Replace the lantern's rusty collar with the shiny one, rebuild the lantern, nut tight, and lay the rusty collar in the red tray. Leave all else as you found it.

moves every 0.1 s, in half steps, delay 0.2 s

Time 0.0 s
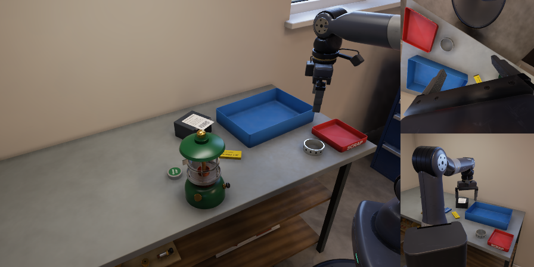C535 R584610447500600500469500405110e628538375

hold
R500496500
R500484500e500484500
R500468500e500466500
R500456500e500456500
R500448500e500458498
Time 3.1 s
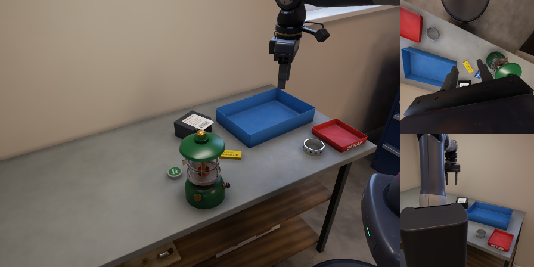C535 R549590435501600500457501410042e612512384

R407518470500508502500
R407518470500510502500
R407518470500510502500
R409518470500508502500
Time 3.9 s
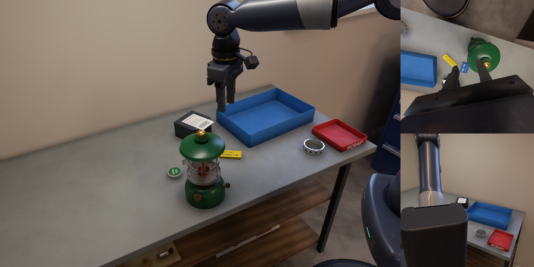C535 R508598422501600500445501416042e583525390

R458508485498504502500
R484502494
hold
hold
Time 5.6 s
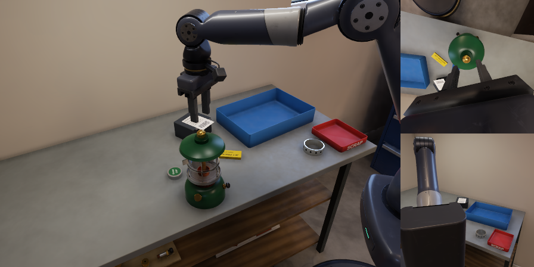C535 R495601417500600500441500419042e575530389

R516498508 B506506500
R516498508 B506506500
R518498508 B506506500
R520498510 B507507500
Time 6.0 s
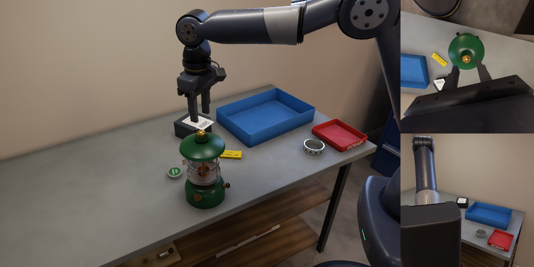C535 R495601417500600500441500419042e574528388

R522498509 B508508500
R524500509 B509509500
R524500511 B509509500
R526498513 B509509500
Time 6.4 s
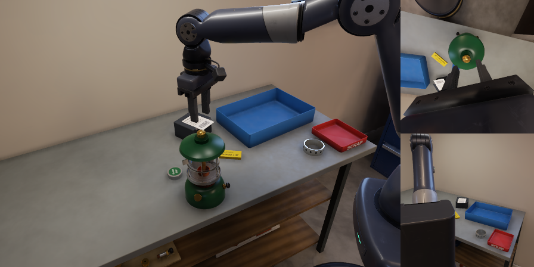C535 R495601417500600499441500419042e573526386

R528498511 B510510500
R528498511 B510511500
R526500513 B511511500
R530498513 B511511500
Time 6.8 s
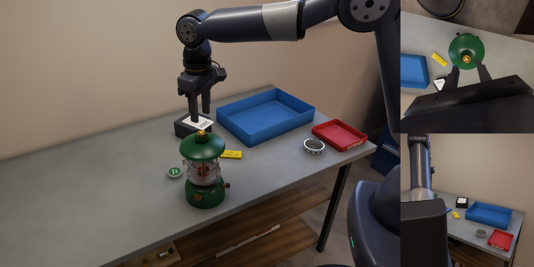C535 R495601417500600499441500419042e571524384

R530498515 B511511500
R532498513 B511512500
R532500515 B512512500
R530500513 B512512500
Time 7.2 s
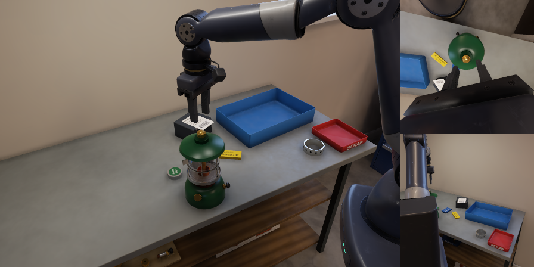C535 R495601417500600499441500419042e569521381

R530498515 B512512500
R532498515 B512512500
R532498515 B512512500
R532500515 B512512500
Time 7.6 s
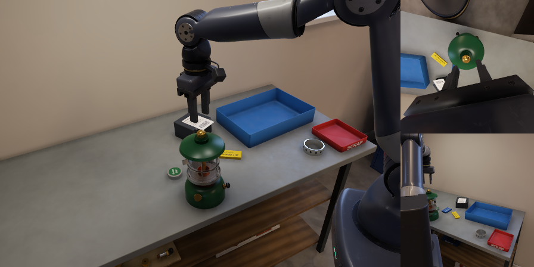C535 R495601417500600499441500419042e567519378

R530500513 B512512500
R532498515 B512512500
R532500513 B512512500
R530500513 B512512500
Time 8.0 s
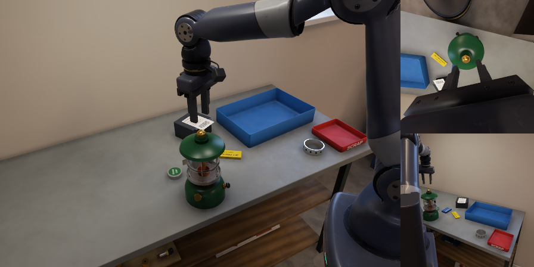C535 R495601417500600499441500419042e564518374

R530498513 B511512500
R528498513 B511511500
R528498513 B511510500
R526500513 B510510500
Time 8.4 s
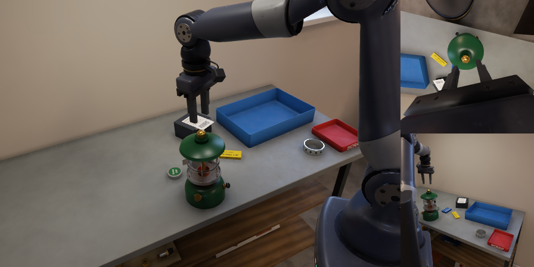C535 R495601417500600499441500419042e561516371

R526500511 B510510500
R526498511 B509510500
R524498511 B509509500
R522500509 B508509500
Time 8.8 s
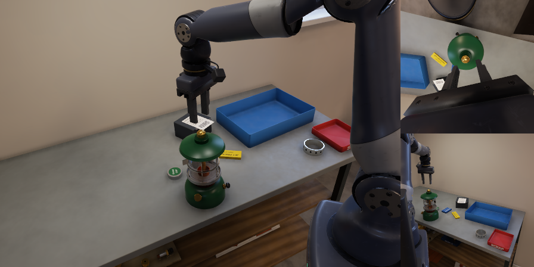C535 R494601417500600499441500419042e559515368

R520500510 B508508500
R518498508 B507507500
R518498508 B507506501
R518500508 B506506500
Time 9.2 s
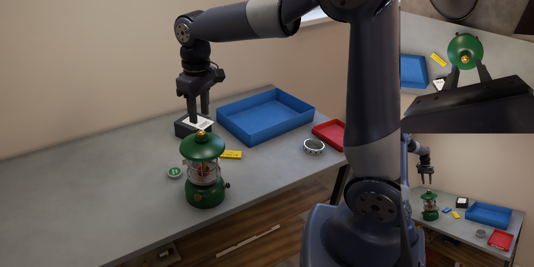C535 R494601417500600499441500419042e557515365

R514500506 B505506500
R512500506 B505505500
R510498506 B504504500
R510500506 B503503500
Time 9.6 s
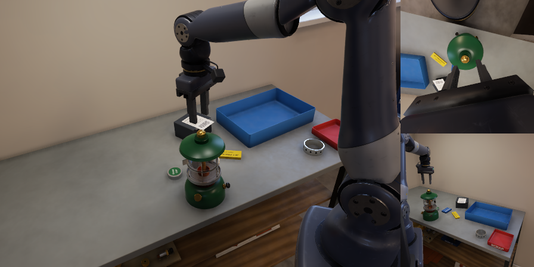C535 R494601416500600499441500419042e555514364

R508498502 B502502500
R506498502 B502502500
hold
R502500500
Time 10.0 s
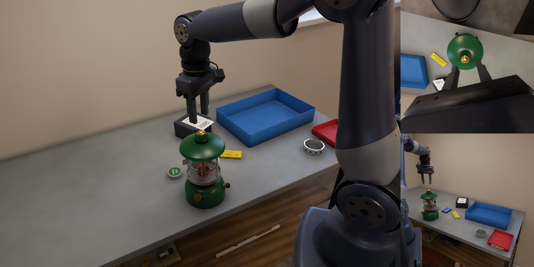C535 R494601417500600499441500419042e554514363

hold
hold
hold
R502510502
R504524504
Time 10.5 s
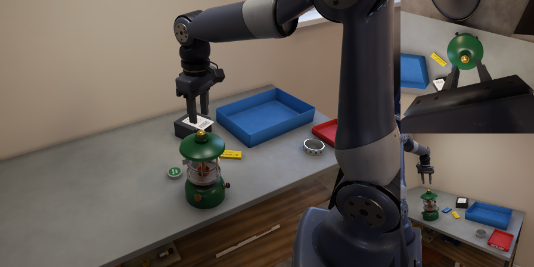C535 R494601417500600499441500419042e554514363

R504544508
R504556510
R504556508
R502544504
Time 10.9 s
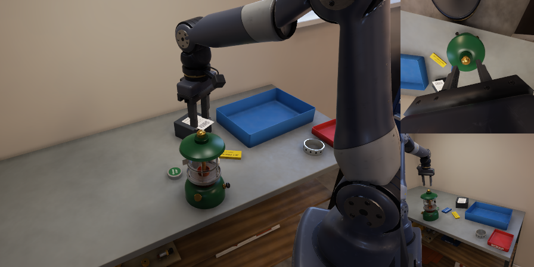C535 R495608418500600499441500419042e552516366

R502526500
R502512500500500500460
R502504500500500500460
R500504500500500500464
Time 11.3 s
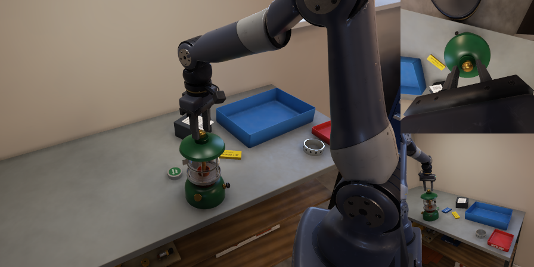C535 R495616419500600499441500419041e550517368

hold
hold
R502502500500456500500
R502502500500412500500
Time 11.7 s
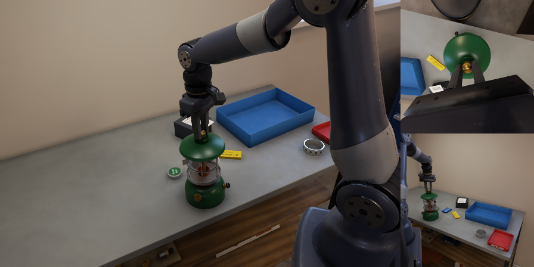C535 R495617419500600499441500419025e549517368

R502500500500394500500
R502500500500394500500
R502500500500396500500
R502500500500394500500
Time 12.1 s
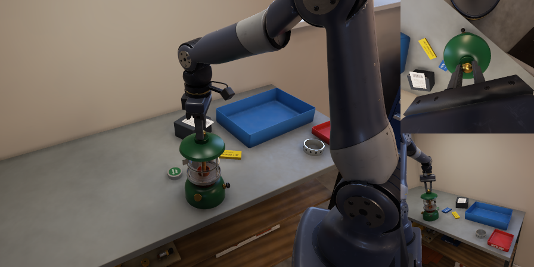C535 R495617419500600499498499400025e549517368

R502500500500396500500
R502500500500396500500
R502500500500398500500
R502500500500394502500
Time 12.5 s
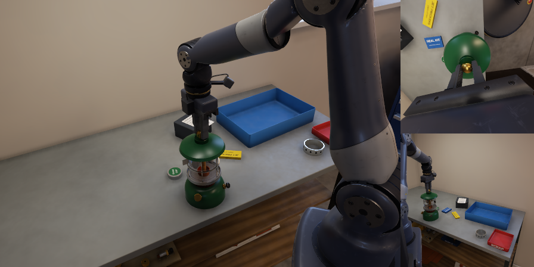C535 R495617419501600500576499435025e549517368

R502500500500394502500
R502500500500396500500
R502500500500396500500
R502500500500404500500
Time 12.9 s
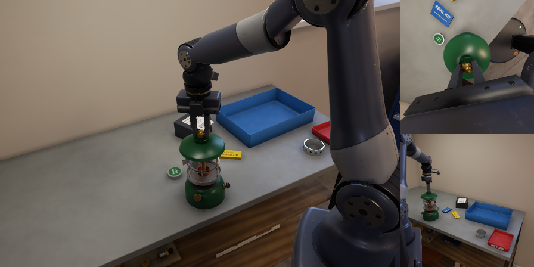C535 R495617419501600500600499498025e550517368

R502500500500440500500
R502500500500476500500
hold
hold
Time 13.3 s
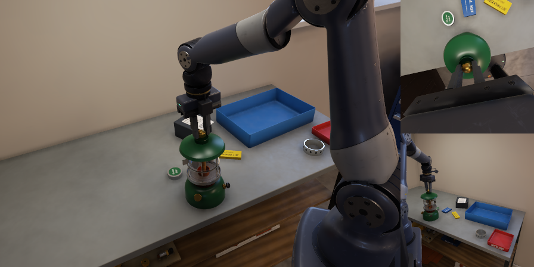C535 R495617419500600500586499552025e550517368

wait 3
R502500500500504500510
R502500500500512500500
R502500500500548500500
R500500500500586500500
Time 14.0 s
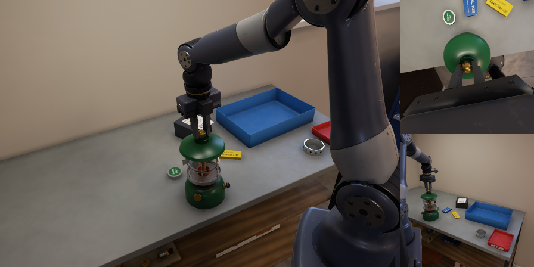C535 R495617419501600500586499551032e550517368

R500498500500604500500
R500498500500608500500
R502498500500608500500
R502500500500610500500
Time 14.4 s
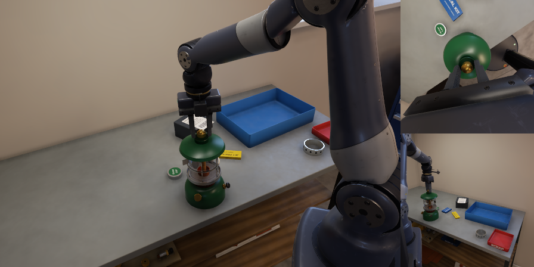C535 R495617419501600500599499490035e549517368

R502500500500606500500
R500500500500608500500
R500498500500608500500
R502498500500606500500
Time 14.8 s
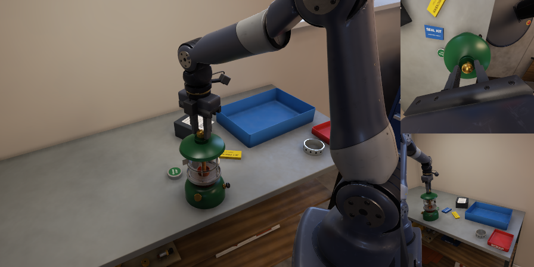C535 R495617419500600500560499420035e549517368

R502498500500608500500
R500500500500608500500
R500500498500606500500
R502500498500606500500
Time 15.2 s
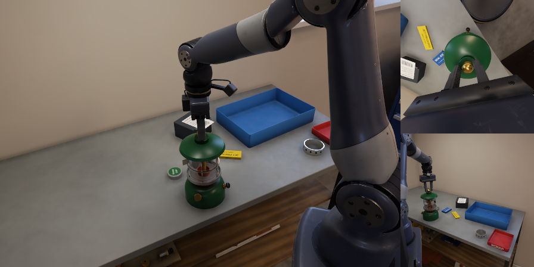C535 R495616419500600500483500401035e550517368

R502498500500608500500
R502498500500610500500
R500498500500608500500
R500498500500608500500
